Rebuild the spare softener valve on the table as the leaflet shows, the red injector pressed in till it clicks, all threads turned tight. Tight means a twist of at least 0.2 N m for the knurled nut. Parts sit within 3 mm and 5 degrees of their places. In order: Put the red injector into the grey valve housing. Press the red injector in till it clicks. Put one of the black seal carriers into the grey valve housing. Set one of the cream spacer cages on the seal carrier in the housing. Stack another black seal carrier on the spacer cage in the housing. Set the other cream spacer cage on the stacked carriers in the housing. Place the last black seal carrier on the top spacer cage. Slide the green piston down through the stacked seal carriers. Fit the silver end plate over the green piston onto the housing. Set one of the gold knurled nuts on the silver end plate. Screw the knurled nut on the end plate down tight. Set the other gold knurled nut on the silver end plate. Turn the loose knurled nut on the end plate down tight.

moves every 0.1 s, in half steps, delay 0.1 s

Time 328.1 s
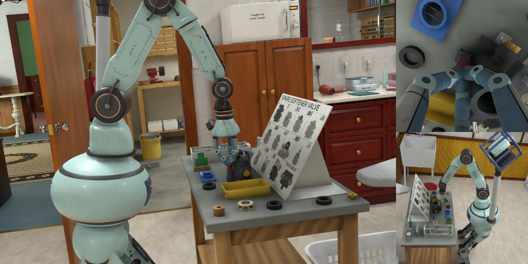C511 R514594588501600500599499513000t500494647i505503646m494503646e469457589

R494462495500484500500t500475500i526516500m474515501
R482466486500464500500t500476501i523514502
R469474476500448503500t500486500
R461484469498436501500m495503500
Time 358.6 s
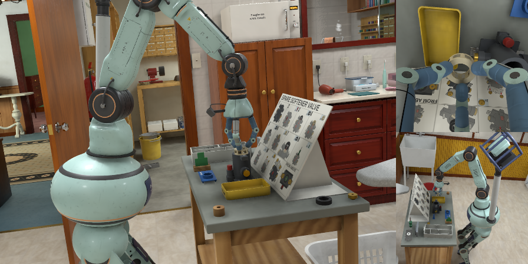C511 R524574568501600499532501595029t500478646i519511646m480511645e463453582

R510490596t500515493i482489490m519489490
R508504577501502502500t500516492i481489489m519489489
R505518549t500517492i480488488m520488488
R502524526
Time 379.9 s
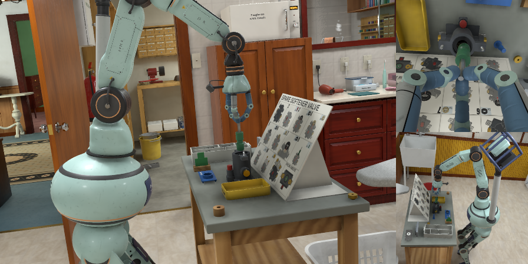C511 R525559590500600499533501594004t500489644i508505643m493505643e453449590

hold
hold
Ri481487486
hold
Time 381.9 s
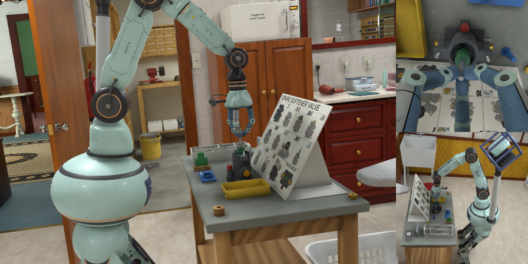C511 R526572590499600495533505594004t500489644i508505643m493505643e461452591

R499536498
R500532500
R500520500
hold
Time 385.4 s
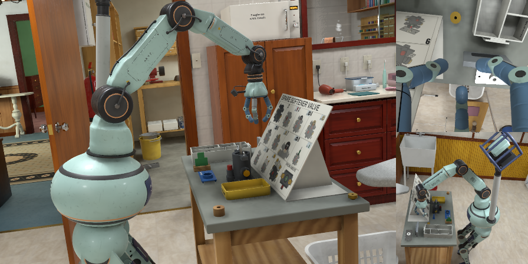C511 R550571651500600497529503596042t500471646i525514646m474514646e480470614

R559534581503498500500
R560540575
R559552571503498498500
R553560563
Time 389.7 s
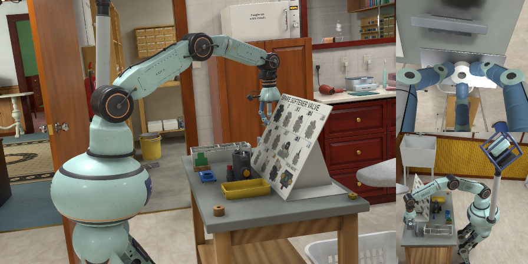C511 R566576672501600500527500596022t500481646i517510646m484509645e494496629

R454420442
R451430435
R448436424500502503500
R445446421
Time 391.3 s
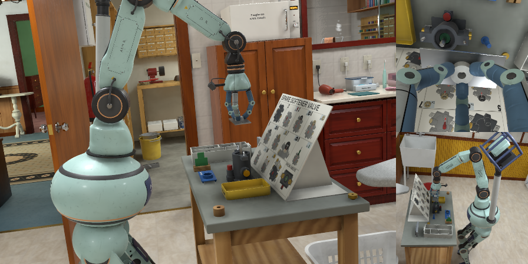C511 R527559597501600501530499595022t500481646i517510646m484509645e454449592

R493554460
R497540480
R500524493i475482482m524484483
R500510500
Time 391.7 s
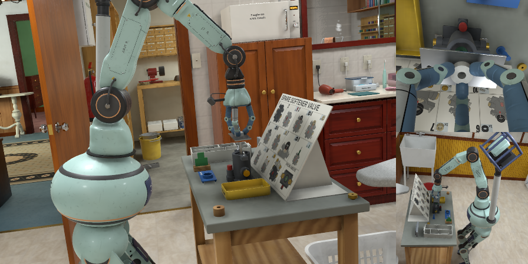C511 R525570589501600501530499595022t500481646i517510646m484509645e459451590

R500502500
hold
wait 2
R500504503497502502500
R501510504495502504500
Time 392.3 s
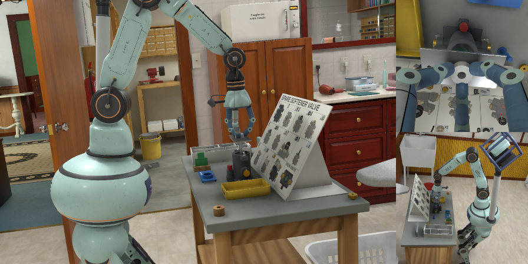C511 R525571589501600500530499595022t500480646i517510646m484509645e460451590

R501512502
R502510499
R500506500
hold
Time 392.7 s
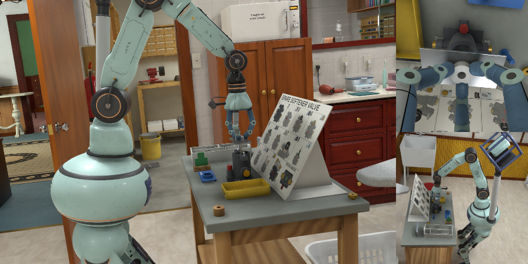C511 R526573590499600498531502595022t500480646i517510646m484509645e462453590

hold
hold
R499512498
R499526498i475482482m523483484
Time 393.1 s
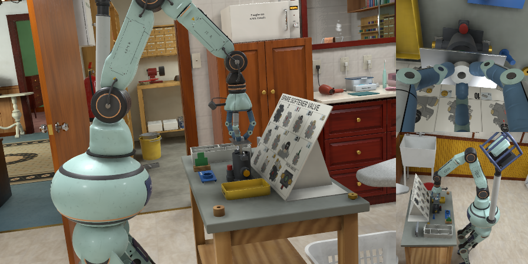C511 R526574590499600498531502595022t500480646i517510646m484509645e462453590

R500530500
R500526500
R498522501
R498518501
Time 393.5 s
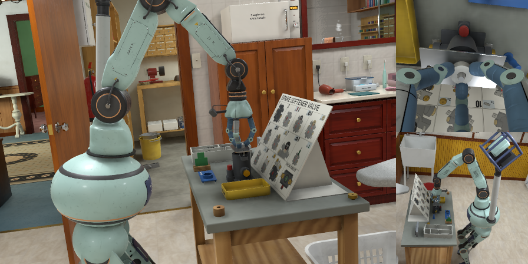C511 R526580590499600498531502595022t500481646i517510646m484509645e466455590

R500516500
R500512500
hold
hold
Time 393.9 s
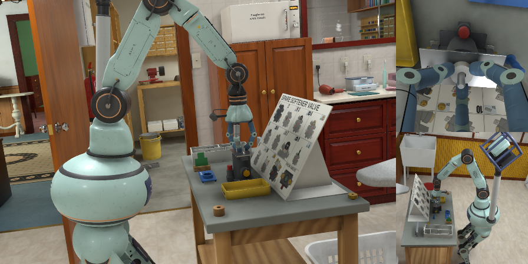C511 R526584590499600498531502595022t500481646i517509646m484509645e469456590

hold
R499500498t500512494i487490492m512491493
Rt500499500i499500500m501500500
Rt500498500i502501500m498501500
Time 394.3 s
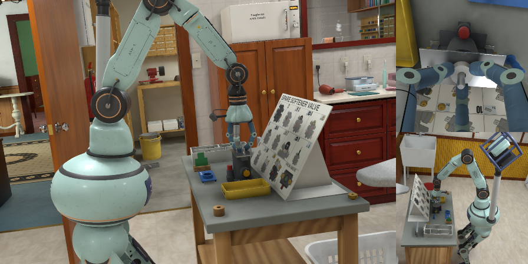C511 R526584590499600498531502595023t500480646i517509646m484509646e469456590

Rt500496500i503502500m497502500
Rt500494500i506503500m494503500
Rt500494500i506504500m493504500
Rt500497500i504503500m495503500
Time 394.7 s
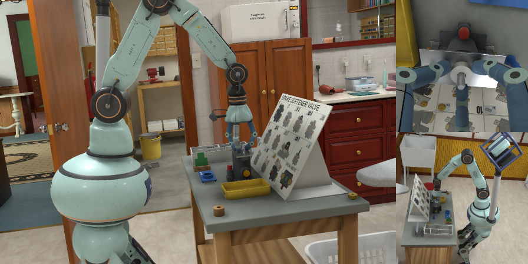C511 R525583590499600498531502595034t500474646i521512646m479512646e469456590

hold
R500494500
R500484500t500500501m500500501
R500474500
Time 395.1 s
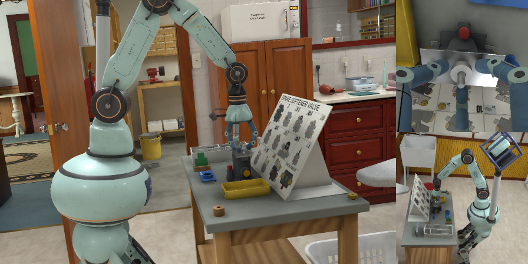C511 R525582590499600498531502595040t500472646i524514646m476514646e468456590

R501466502
R498460504500498500500
R494460512
R487468530500496500500
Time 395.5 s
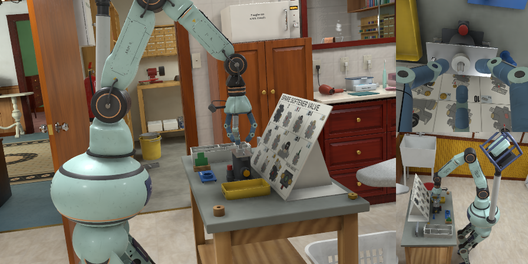C511 R525575590499600498530502595040t500472647i524514646m476514647e463453590

R483482553500492500500
R486496574500490500500
R493510590501488502500
R504522598503488500500
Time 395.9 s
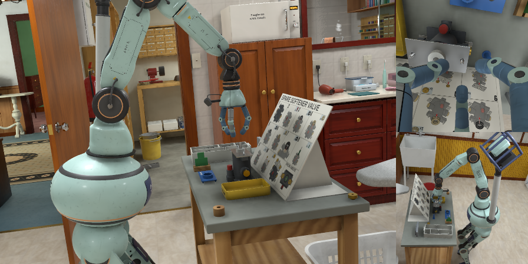C511 R522572603500600498525502597040t500472647i524514646m476514647e459451593

R515532596503486500500
R525536589503486500500
R534542585503486500500
R540548580502488499500
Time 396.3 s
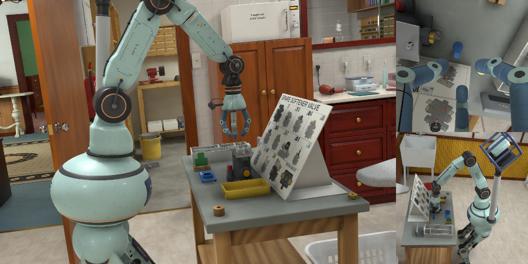C511 R525579624499600499514501599040t500472647i524514646m476514647e466456601

R544556575502488499500
R539556558502488499500
R529554538502490499500
R520542520
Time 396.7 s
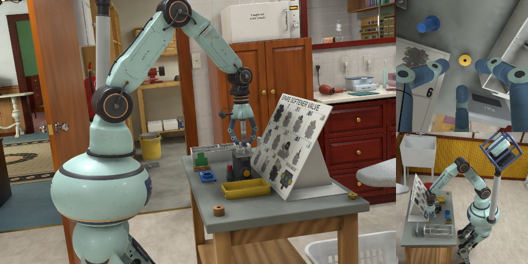C511 R534591639499600499505501600040t500472647i524514646m476514647e478466611

R509528508502498499500
R501516502502498499500
R500506500
hold
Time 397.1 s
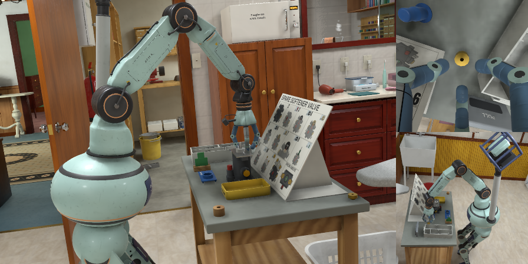C511 R536596641500600500503500600040t500472647i524514646m476514647e482471614

hold
R499518498t500504500i497498501m504498500
R499536498502500499500t500507498i493496498m508495497
R500540500t500503500i497498500m503498500
R500538500t500507498i492495497m509495497
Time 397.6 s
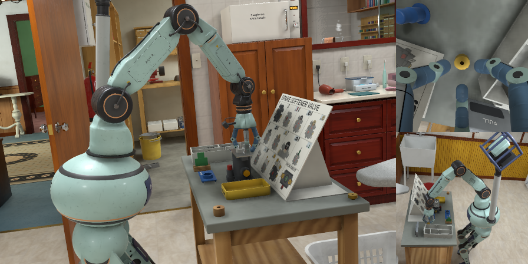C511 R536600641500600500503500600034t500476647i522513647m479512646e484473614

R500532500t500499501i501500501m498501501
R500524500
R500512500
R499504498
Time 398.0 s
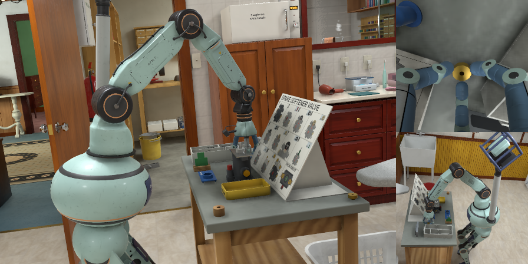C511 R536607641500600500503500600028t500478646i519511646m481511646e487477616

Rt500499500
hold
Rt500506500i496498500m504498500
Rt500506500
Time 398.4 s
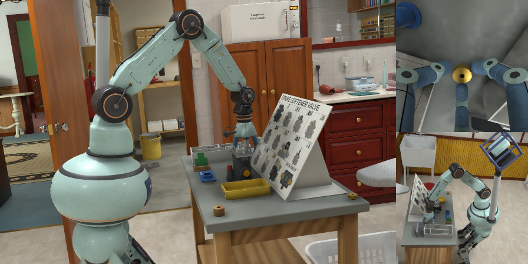C511 R536607640500600500503500600031t500476647i520511647m479512646e487477616

Rt500506500i496498500m504498500
Rt500506500i496498500m504498500
Rt500501500i499500500m502499500
Rt500504498i495497498m504497498
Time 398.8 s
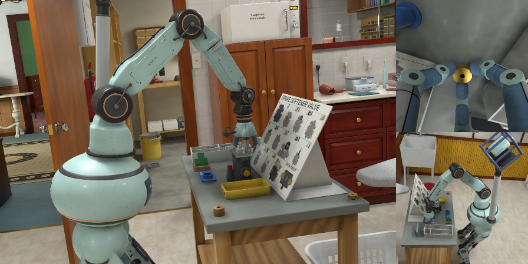C511 R536607640500600500503500600022t500483648i517510647m483510647e487477616

Rt500507496i491494495m508494495
Rt500510495i488492494m511493494
Rt500509496i489493494
R500492500
